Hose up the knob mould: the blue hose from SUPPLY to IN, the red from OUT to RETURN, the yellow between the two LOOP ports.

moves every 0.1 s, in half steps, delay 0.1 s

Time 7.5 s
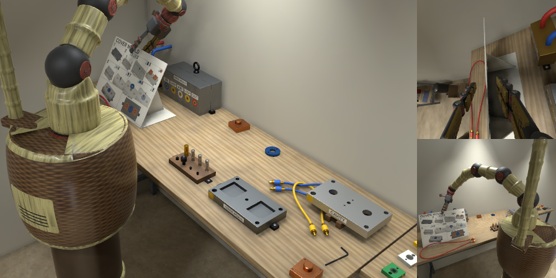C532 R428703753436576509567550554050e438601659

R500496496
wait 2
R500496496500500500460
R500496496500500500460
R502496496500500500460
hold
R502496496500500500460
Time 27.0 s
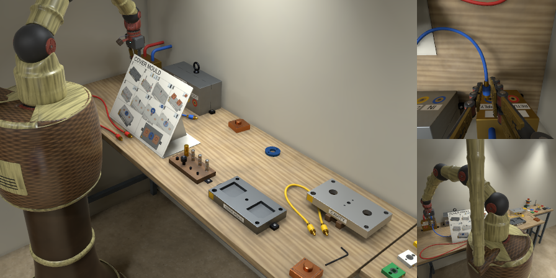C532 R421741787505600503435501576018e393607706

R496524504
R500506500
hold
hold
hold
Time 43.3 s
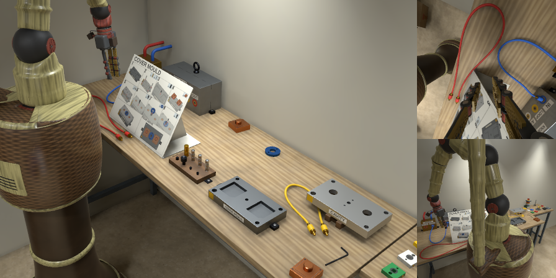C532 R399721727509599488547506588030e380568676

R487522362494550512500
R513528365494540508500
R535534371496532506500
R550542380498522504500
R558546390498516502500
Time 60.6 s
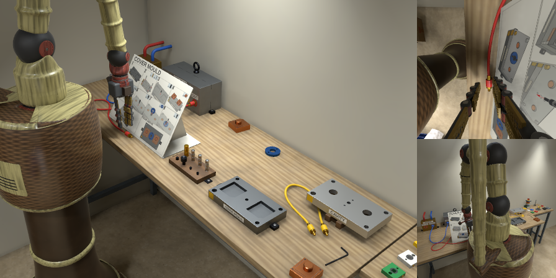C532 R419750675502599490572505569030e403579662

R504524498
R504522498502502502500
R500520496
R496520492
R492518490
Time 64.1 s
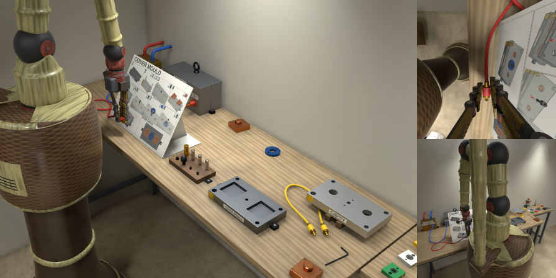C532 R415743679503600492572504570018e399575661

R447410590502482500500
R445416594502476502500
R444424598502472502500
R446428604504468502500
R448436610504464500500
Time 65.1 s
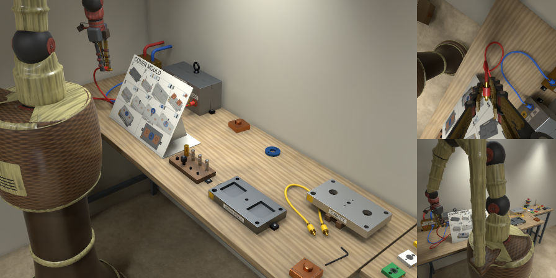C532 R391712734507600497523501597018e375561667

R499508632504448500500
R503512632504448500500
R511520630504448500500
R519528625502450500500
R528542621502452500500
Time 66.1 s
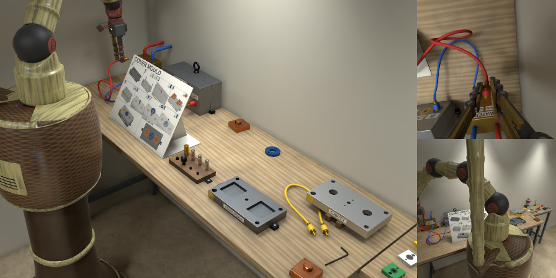C532 R401730796506600502445501583018e381599705

R532564541504484500500
R523566519502492500500
R516560505
R512548500
R508526498
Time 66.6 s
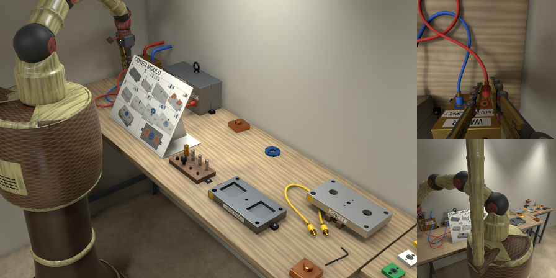C532 R407745804505600503436501577018e386620713

hold
hold
hold
hold
hold
R508498500502496500500
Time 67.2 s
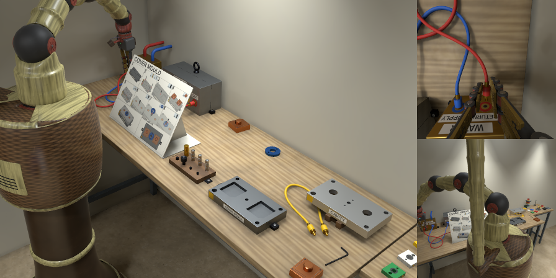C532 R408749804505600504436500577018e386623713

R516500501502494500500
R522500501500492500500
R522498501500492500500
R518498503
R512496504
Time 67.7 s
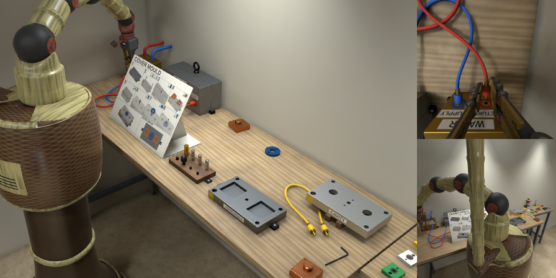C532 R411750805505600504433500574018e388626713

R508496502
R506496502
R506500500
R506500502
R508498504
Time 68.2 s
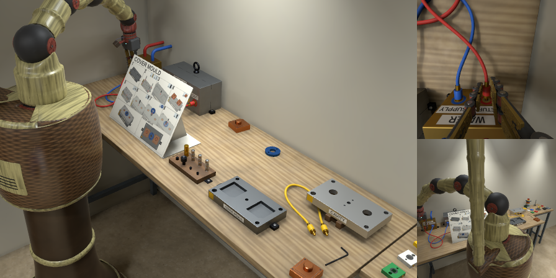C532 R413750807505600505432500573018e389628714

R510496506
R514494507
R518492511
R521492513504500498500
R523490515506500496500
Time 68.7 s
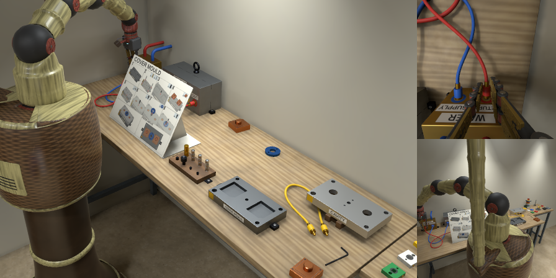C532 R414750807504600503432500573018e390631714

R527488519
R531486523508500494500
R535486527
R535484527
R533484525510500492500
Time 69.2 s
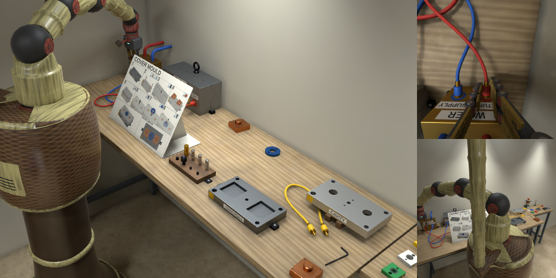C532 R416750808504600503432501573018e391634715

R529484523510500492500
R519486513508500494500
R508490504506500496500
R500492496504500498500
R494496490
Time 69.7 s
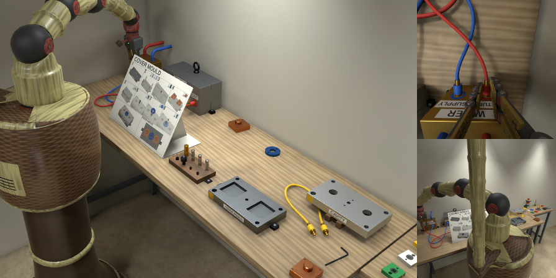C532 R416750809505600504432500573018e391634715

R494496488
R494496488500500500500
hold
hold
R498494494500500500500 B500500500
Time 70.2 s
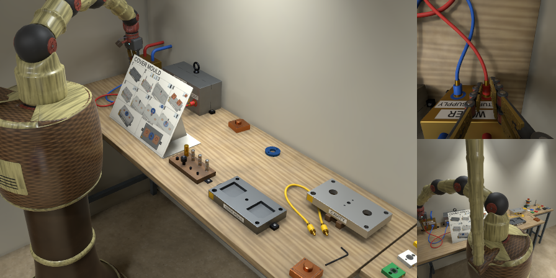C532 R416750809505600505432500573018e390630714

hold
hold
hold
R498494494500500500512
hold
hold
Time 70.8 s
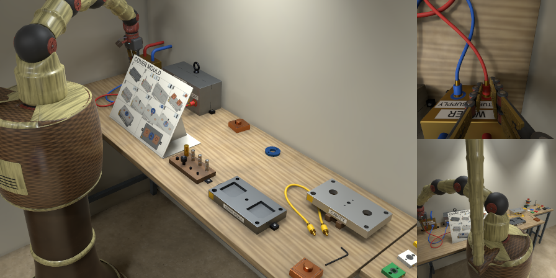C532 R416750809505600505432500573018e390630714

hold
hold
hold
R500494496
R498472492
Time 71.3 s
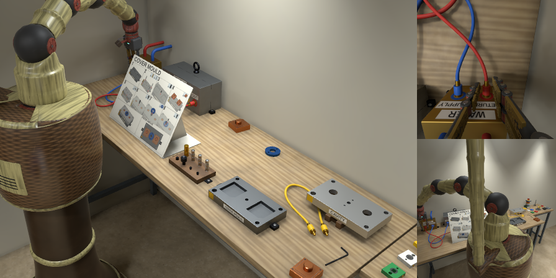C532 R416750809505600505432500573030e390630714

R494440488500502500500
R499406478500504500500
R507390464502508500500
R524392447508508498500
R538400435512506496500
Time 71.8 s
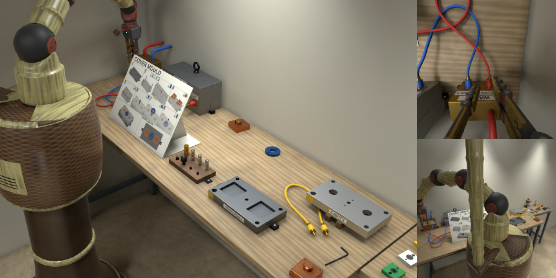C532 R416732804506600506435499576030e390614710

R549410424516504493500
R557412418518502493500
R563412412520500491500
R567412409522500491500
R567418407522504491500
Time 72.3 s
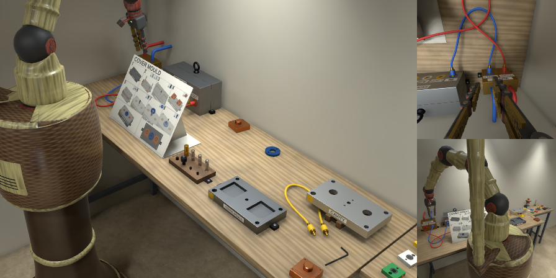C532 R429710785512597523436490576030e392582691

R571424405520508491500
R574432403516512493500
R578440401514516493500
R582452399512522496500
R584458397510526498500
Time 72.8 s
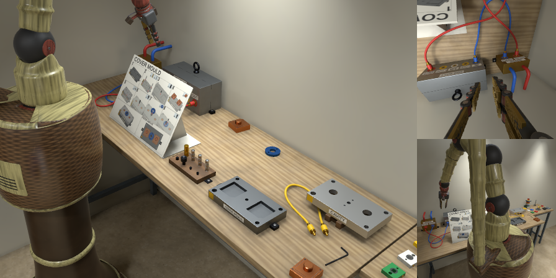C532 R446694763520591536441482579030e395563666

R586462395508530498500
R588464395506532498500
R588464395506532498500
R588466395506532500500
R588464395508532500500
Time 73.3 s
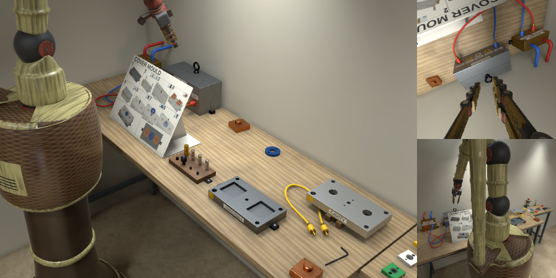C532 R467685737531587537461476589030e397555649

R588466395508532498500
R588466395506532498500
R588466395506534498500
R588468393508534498500
R586476391508532498500
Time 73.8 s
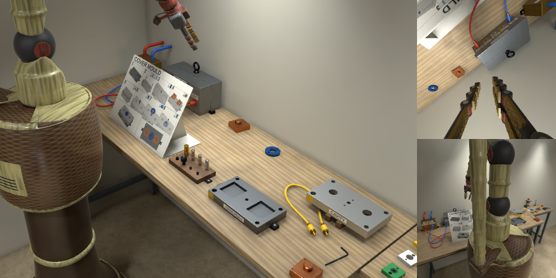C532 R492676709543584533489468594030e399551637

R586482389506530498500
R586490387506530496500
R584496385506530496500
R580504383506530496500
R580506383506528496500
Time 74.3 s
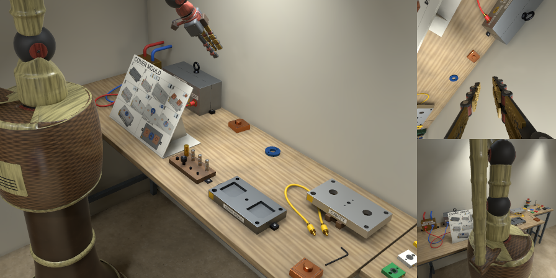C532 R513674682552581527513462592030e403550628

R580508383506528494500
R582506381506528494500
R580508381504528494500
R580508379504528496500
R580506381506528494500
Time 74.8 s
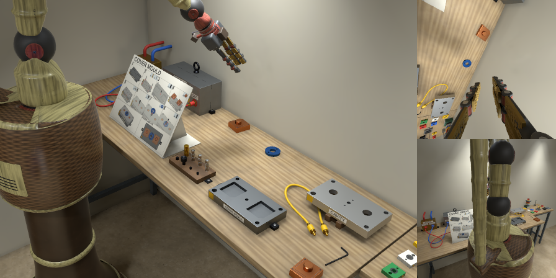C532 R531676656560578518530457585030e412555622

R578508379506528494500
R576506381506528494500
R574506387506526496500
R570506393506524496500
R560508404504522496500
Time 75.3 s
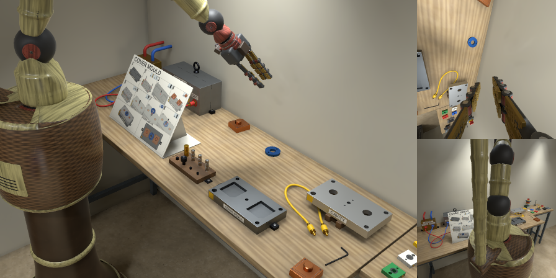C532 R553678626566575507549451572030e424560615

R553504414504520496500
R538502439502516496500
R517498467
hold
hold
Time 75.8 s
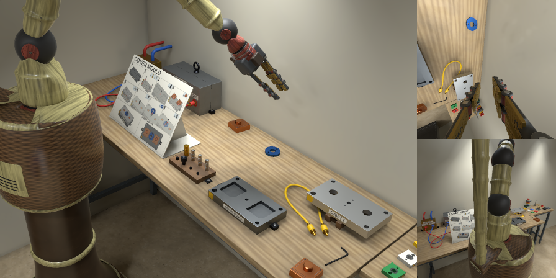C532 R563680611568574501556448564030e433564609

R498494498
hold
hold
R498498498
hold
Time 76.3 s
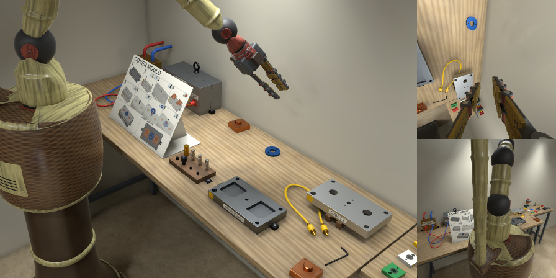C532 R564680611568573500556448565030e433565609

B499498500
B497494500
B495487500
B492480500
R502498494502500500500 B489473500
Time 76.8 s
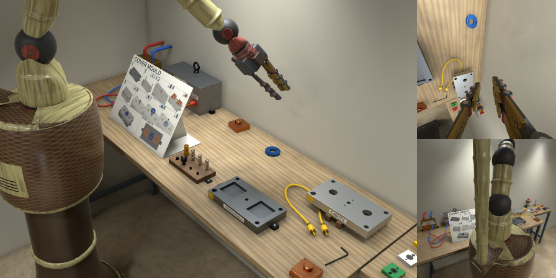C532 R565680609568573500556448565030e434565607

B486467500
B484462500
B482459500
R494494500 B482457500
B481456500
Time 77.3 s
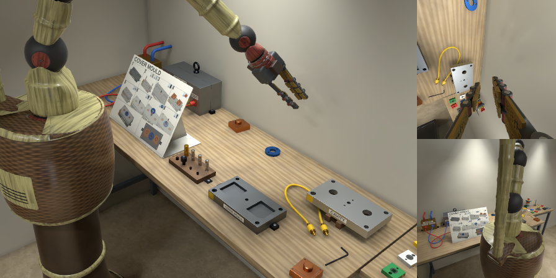C532 R577680595568573500556448564030e446565593

B482457500
B482458500
B484461500
B485465500
B487470500
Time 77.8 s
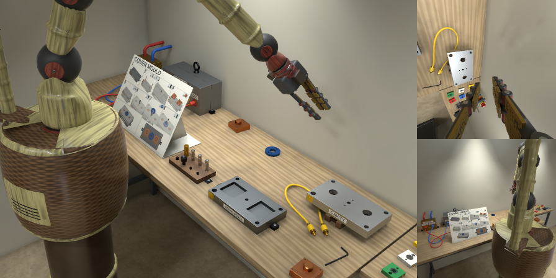C532 R591680577568573500556448564030e461564575

B490476500
B493483500
B496490500
hold
hold
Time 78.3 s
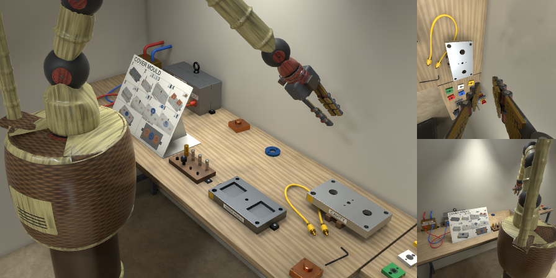C532 R599680567568573500556448564030e468564566

hold
hold
hold
hold
hold
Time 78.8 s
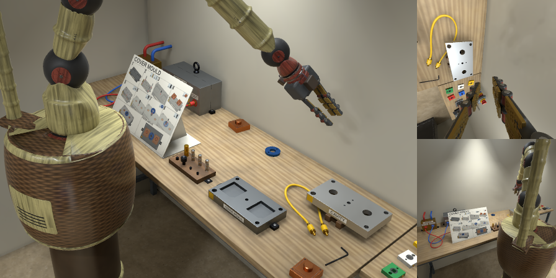C532 R599680567568573500556448564030e468564566

hold
hold
hold
R491522484502506508500
R485552467505512516500
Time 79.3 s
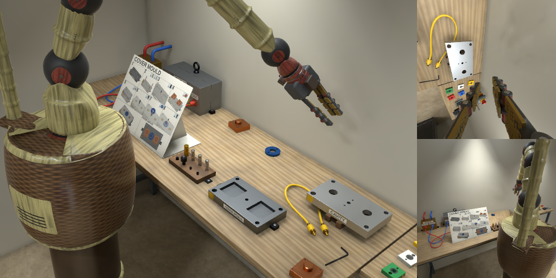C532 R599680567568573500556448564030e468564566

R478580453507518524500
R478590445507522526500
R474600439507524530500
R472606437507526532500
R470610437509528534500
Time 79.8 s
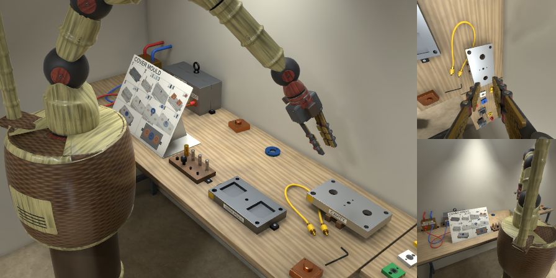C532 R594703555549587495577460550030e477573562

R470610437509528532500
R470606439507526532500
R474598443507522530500
R476590451505520526500
R480584459505518520500
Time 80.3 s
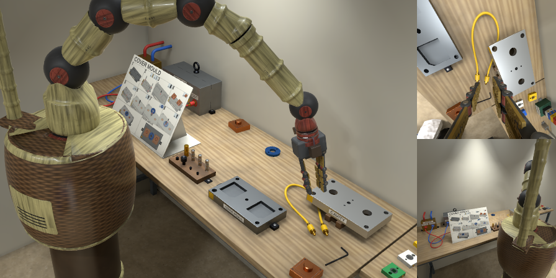C532 R588730540521598494594482528030e492592555

R487576474502512512500
R495568486502506506500
R500558496
R502546498
R500524500
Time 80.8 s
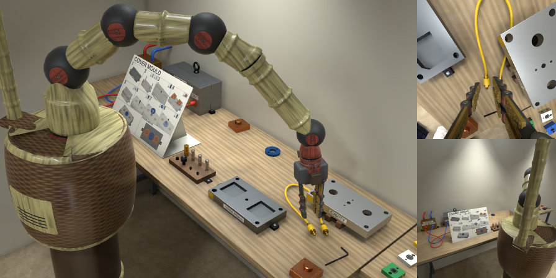C532 R587749535512599494597490521030e500609550

R498506500
hold
hold
hold
hold
hold
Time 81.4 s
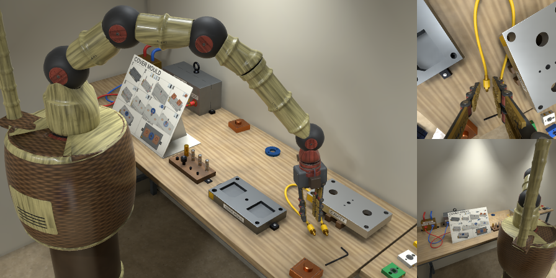C532 R587751535512599494597489521030e500612550

R494494500
hold
hold
hold
hold
R500512500
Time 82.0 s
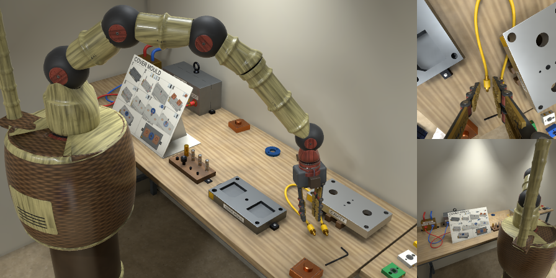C532 R586751535512599494597489521030e500611550

R502528500
R500538500
R502532500
R500526500
R500518500
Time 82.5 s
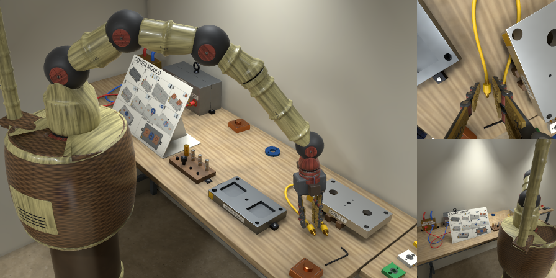C532 R587758535512599494597490521030e502617550

R498508500
hold
hold
R498496498502500500470
hold
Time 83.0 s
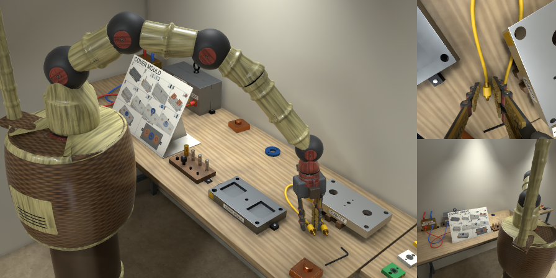C532 R587761535512599494597489521030e503620550

R498496498500500500500
hold
hold
hold
hold
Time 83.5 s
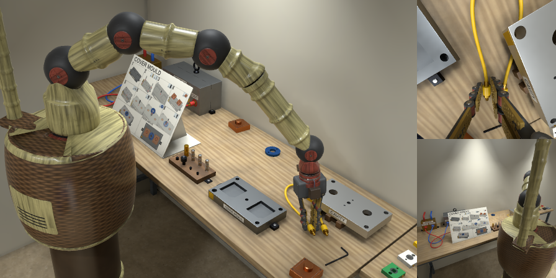C532 R588761535512599494597489521019e503620550

hold
hold
hold
hold
hold
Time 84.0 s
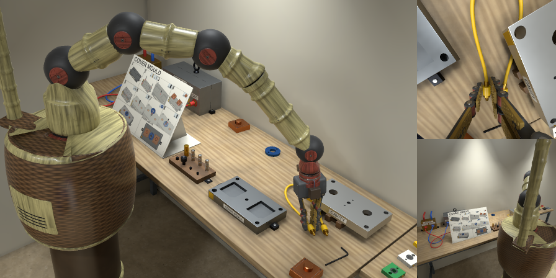C532 R588761535512599495597489521018e503620550

R494478500
R492448500
R484418513500492502500
R471402531500480506500
R460398556498466508500
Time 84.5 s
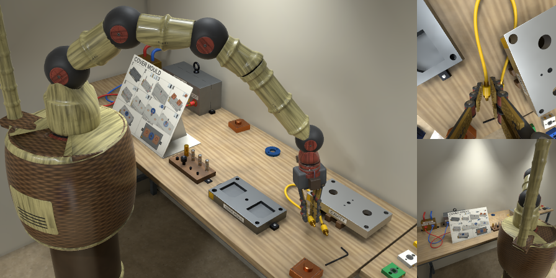C532 R586751537512599495596490524018e501612551

R457398576496454508500
R457404592496446508500
R458412600496440508500
R460416602498438506500
R460420606498434506500
